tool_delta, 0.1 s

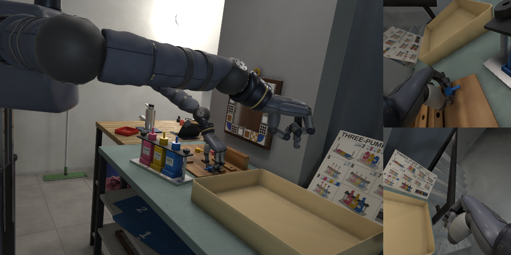R 256 160 666, 43 90 6, 90 -43 10, 0, tips 21 44 80, 18 47 124, 6 44 75, -10 40 66, -22 39 60. L 135 427 1199, 0 100 0, -72 0 70, 20, tips 15 -29 125, 24 -64 125, 6 -64 125, -10 -40 66, -22 -40 60. Base. Camera 456, 3 22 97, 99 -12 0

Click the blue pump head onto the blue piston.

R500500500t500500500i500501501m500500500r500500500l500499500 L500500500500500500483t501487496i499505499m500505497r500500497l501500498 B500500500
